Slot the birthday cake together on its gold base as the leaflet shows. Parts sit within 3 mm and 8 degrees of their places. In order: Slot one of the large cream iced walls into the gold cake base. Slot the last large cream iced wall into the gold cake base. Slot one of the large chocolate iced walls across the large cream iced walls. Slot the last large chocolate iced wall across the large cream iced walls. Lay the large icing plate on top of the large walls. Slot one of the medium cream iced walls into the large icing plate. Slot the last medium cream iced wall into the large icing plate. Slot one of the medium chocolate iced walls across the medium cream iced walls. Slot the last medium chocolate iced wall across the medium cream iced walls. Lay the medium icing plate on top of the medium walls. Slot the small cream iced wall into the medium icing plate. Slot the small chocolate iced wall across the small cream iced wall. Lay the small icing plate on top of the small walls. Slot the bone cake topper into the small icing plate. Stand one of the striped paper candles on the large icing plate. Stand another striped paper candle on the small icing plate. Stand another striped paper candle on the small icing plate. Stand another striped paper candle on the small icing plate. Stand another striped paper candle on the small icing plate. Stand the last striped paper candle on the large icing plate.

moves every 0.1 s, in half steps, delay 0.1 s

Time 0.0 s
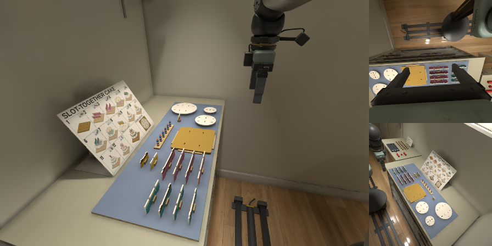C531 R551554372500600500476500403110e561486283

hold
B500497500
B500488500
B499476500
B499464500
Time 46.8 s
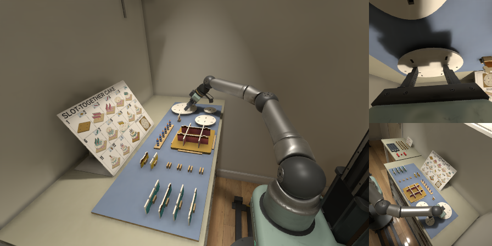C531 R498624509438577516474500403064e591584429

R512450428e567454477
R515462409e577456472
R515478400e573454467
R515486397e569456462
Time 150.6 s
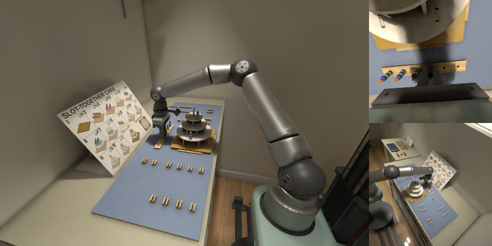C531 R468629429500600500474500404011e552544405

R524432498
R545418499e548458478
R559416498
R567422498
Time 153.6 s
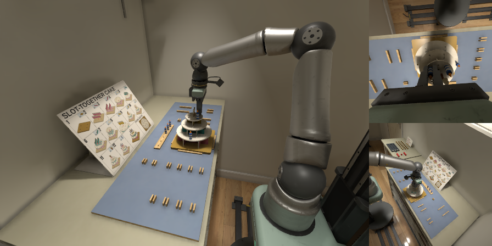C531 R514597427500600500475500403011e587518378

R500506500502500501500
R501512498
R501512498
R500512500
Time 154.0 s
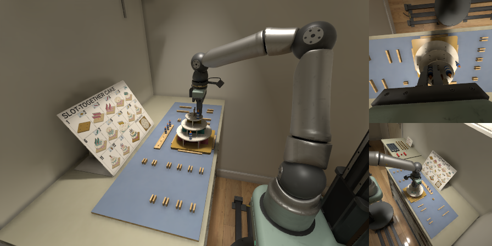C531 R514598427499600501475500403011e587518378

R500512500500502500500
R502510501
R502506501501502498500
R502500501e502504504
Re504504505
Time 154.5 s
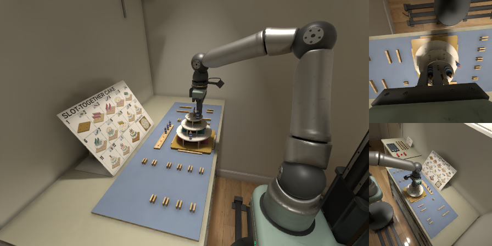C531 R514597427499600501474500403011e587518378

R502500501
hold
hold
R500500500500500500510
R500500500500500500503
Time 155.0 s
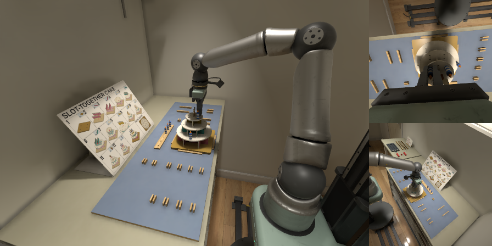C531 R514597427500600501474501403011e587518378

R500486500
R498464499
R498436499500500500506
R497410501
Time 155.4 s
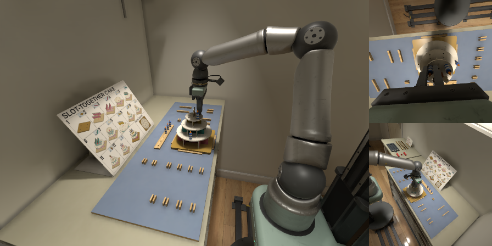C531 R514592427500600501474501403014e587517375

R477432507500500500504
R442494515498500499500
R418546521e455540583
R412564520e446548582
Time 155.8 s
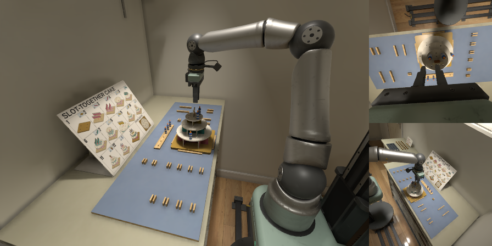C531 R505583429500600500474500403024e580521384

R413568521
R413572521
R415570522
R416570520
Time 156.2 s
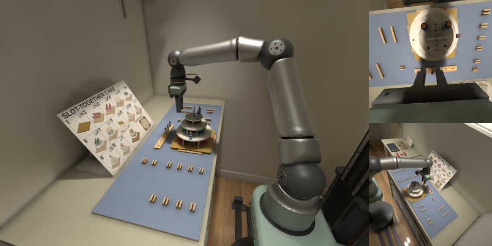C531 R486599434501600500474500403024e565533398

R424570518e438558542
R442568515
R466558510
R484542504
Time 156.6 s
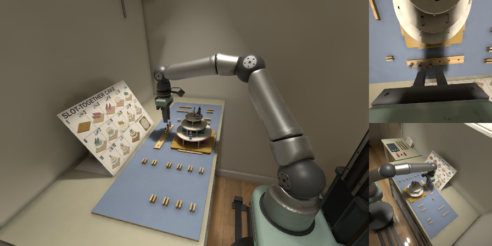C531 R471614438501600500474500403024e554543405

R496524500
hold
R502500501
hold
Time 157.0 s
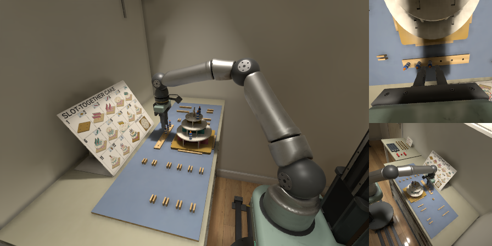C531 R470618438500600500474500403024e553544405

hold
R500514500
R500530500
R500540500
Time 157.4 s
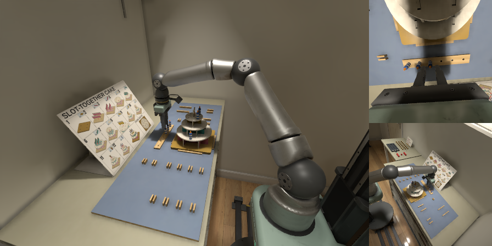C531 R470620438500600500474500403024e553545406

R500542500499498502500
R502536501
R502526501
R500512500
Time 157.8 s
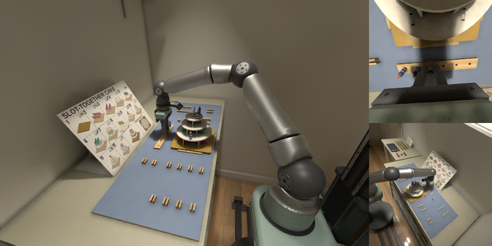C531 R470629438500600500475499403024e553547408

R500504500
hold
R500500500500500500484
hold
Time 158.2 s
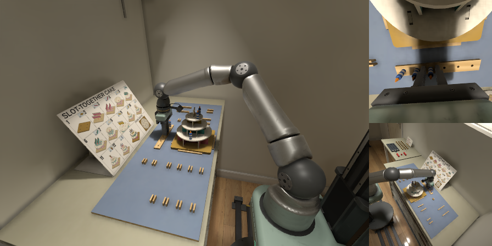C531 R470630438499600500475500403018e553547408

hold
hold
R500486500
R503464499e508490495
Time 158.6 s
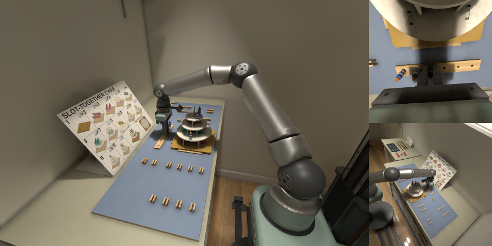C531 R470629438500600500475499403011e553547408

R517440491500500500490e522474487
R538424479e541452473
R554414467e553440462
R560416461e558438453
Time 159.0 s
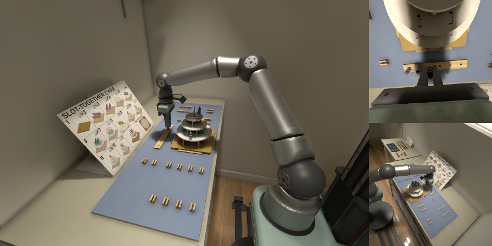C531 R476615435499600500475500403011e558541404

R563418461498498499500e558442449
R563418461e557444443
R562418462e551448437
R559420463e547452433
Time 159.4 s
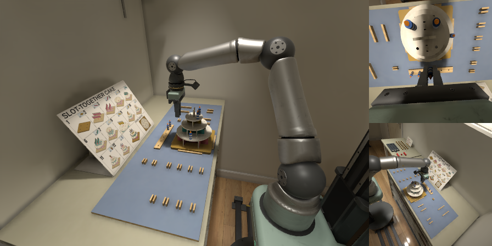C531 R492594425499600500476500403011e574524389

R552444468e539464442
R539484477
R523516488499498497500
R510534494
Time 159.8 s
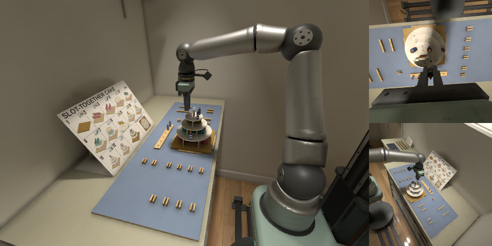C531 R500588420500600500476500403011e580519380

R501536498500500500500
R500530500
R500520500
hold
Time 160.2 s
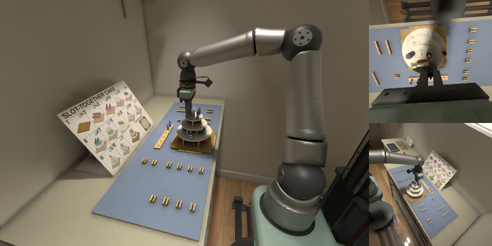C531 R501595420500600500476500403011e580519381

R500502500
hold
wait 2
R500502500502502501500
R500504500
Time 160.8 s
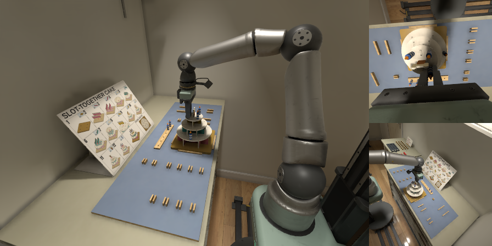C531 R501596420500600500476500403011e581519380

R500504500
R500504500
R498504499
hold
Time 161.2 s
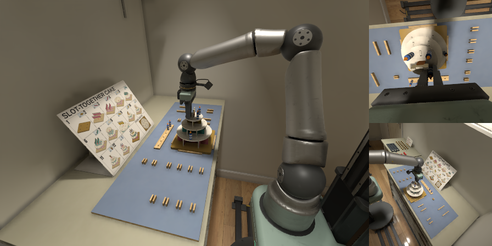C531 R501597419500600500475500403011e580519380

hold
hold
R502508501
R503514499
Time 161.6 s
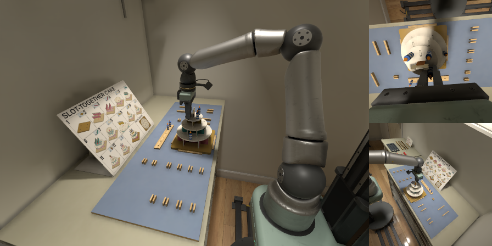C531 R501597419500600500475500403011e580519380

R502512501
R502512501
R501512503498502499500
hold
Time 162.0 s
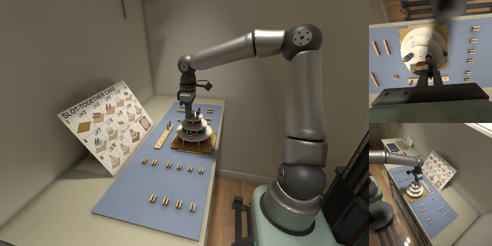C531 R501598419500600501475501403011e580519381

R501506503
R502500501
R502500501
R502500501
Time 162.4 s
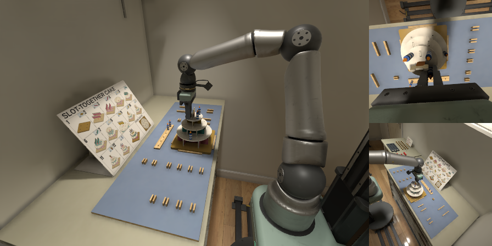C531 R501597420500600500475500403011e580520381

hold
hold
R500500500500500500510
R500500500500500500503
R500496500
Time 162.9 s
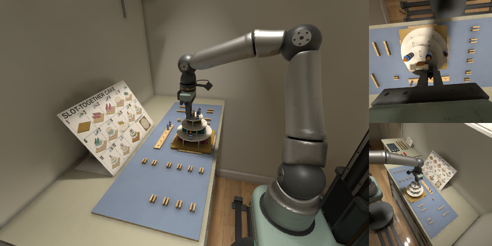C531 R501597420500600500475500403013e580519381

R500480500e504500500
R499458502500500500506
R499430502
R494418506500500500504
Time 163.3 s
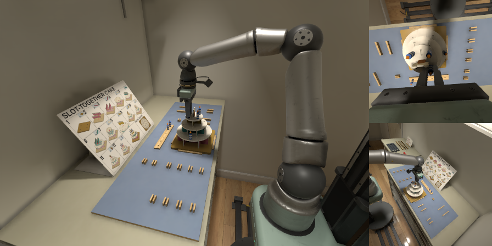C531 R501591420500600500475500403020e581518379

R474462524
R452522546
R441556556e454552582
R441566553
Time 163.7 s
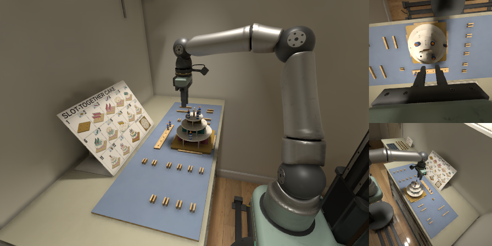C531 R494586427500600500475500403024e573525389

R442570554
R442570554
R442570554
R444570551
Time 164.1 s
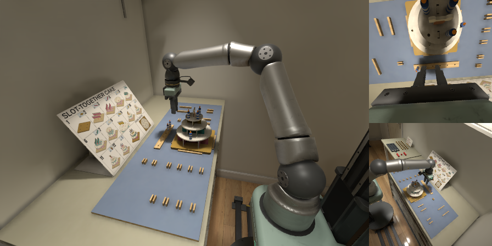C531 R481601439500600499474499403024e561538402

R458566540
R473560526e472542528
R486546512e488530521
R495532504e497512510
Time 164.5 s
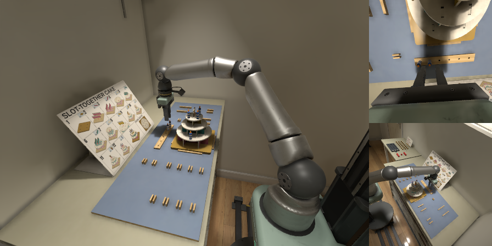C531 R473615446500600499475500403024e554547408

R500514500
hold
hold
hold
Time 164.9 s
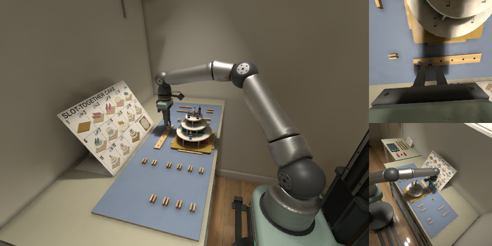C531 R472618447500600500475500403024e554548408

R500514500
R500530500
R502542501
R502542501
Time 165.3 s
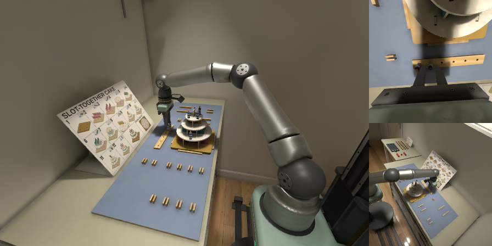C531 R472624447500600500475500403024e554549410

R502536501
R500526500500502500500
R500514500
hold
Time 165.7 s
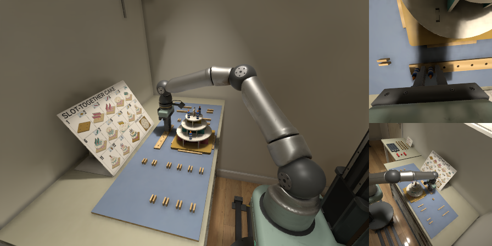C531 R473630447500600500474500404024e553551411

R500500500500500500484
hold
hold
hold
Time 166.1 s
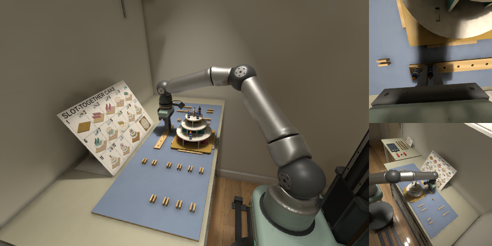C531 R473630447500600500474500404011e553551411

R500496500
R501478498
R508454495500500500490e511484493
R527430486e531464483
R547416476e548444470
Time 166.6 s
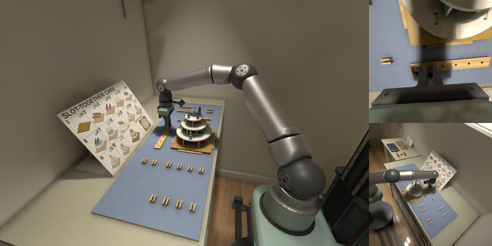C531 R474623446500600500474500404011e557546408

R559412468e557438462
R563416465498498499500
R564418463
R563418465
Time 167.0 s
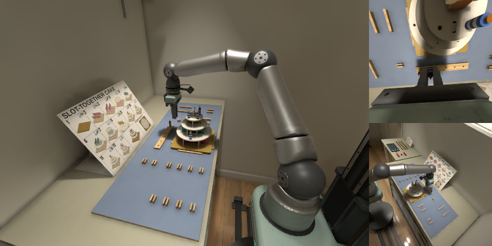C531 R487603439500600500474500403011e570532398

R562420467
R559428468e547458444
R546464474e537472461
R531502483e523486477
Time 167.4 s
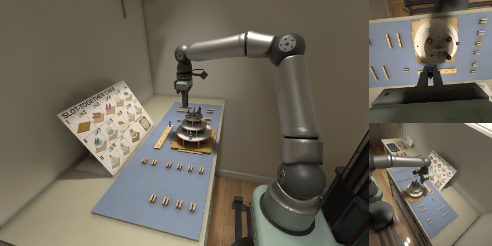C531 R499588432500600500475500403011e578524388

R514526492e513496494
R504536498
R500536500
R500526500
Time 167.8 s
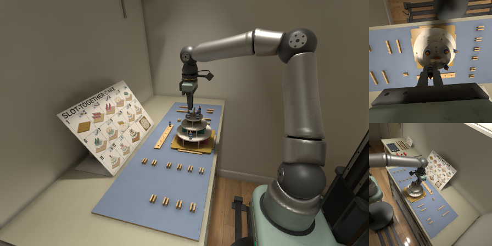C531 R503593430500600499474499403011e581522386

R500514500
hold
hold
hold
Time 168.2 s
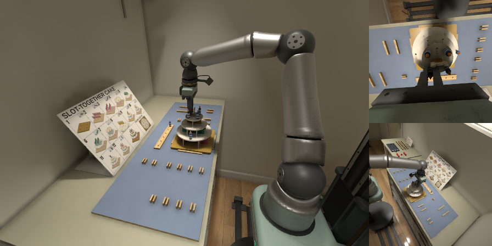C531 R503596430500600499475500403011e581523387

R502500501
R503502502502502501500
hold
R501504498
R500506500
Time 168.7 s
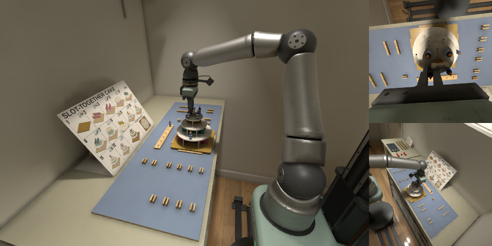C531 R504596430500600500474500404011e582522386

R500504500
hold
hold
R500508500
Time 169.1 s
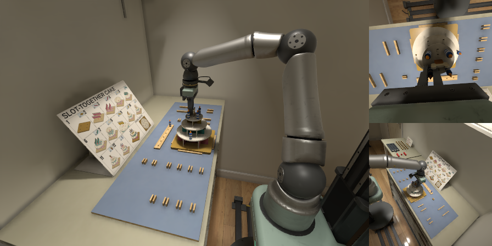C531 R504597430500600500474500404011e582522386

R500512500
R500512500
R500512500
hold
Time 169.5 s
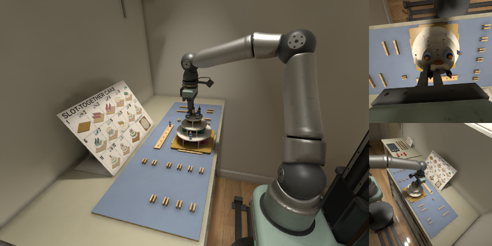C531 R504598430500600500474500404011e581523386

hold
R499506502
R499500502
R499500502500498500500
R500500500
R500500500500500500500
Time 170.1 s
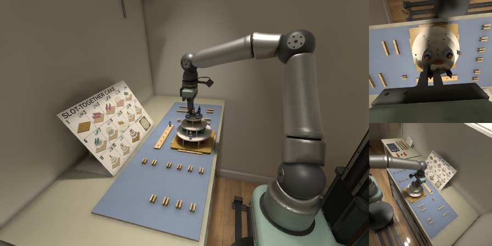C531 R503597430500600500475500403011e581523387

hold
R500500500500500500510
R500500500500500500503
R500496500
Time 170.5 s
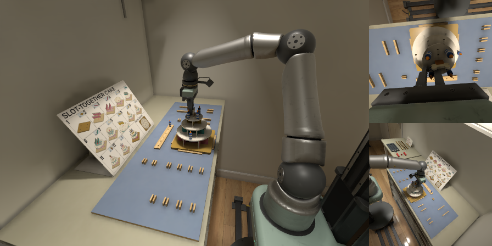C531 R503597430500600500474500403014e581523387

R500478500
R500454500500500500506
R498430503500496500500e500496493
R493420508500488500504e496502502
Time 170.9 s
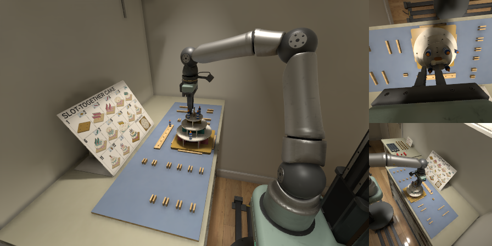C531 R503588430500600500476500403020e581522385

R485452514499478502500
R477490519499468502500
R478508522499464502500
R476512521499464502500
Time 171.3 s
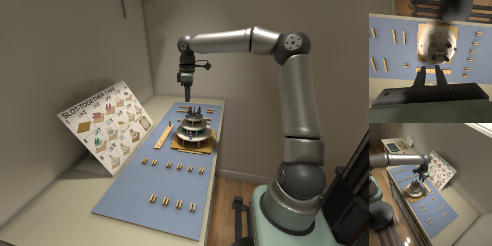C531 R499582434499600499497499400024e579525390

R475518522499462502500
R475526522498462503500
R476528521498464503500
R476530521499464502500
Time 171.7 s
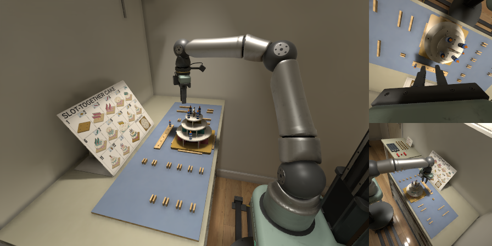C531 R494587439497600497526498404024e575532399

R477532523499464502500e485538537
R478532522498464503500e485538537
R478532522498464503500e483536532
R476530521501464503500e481534528
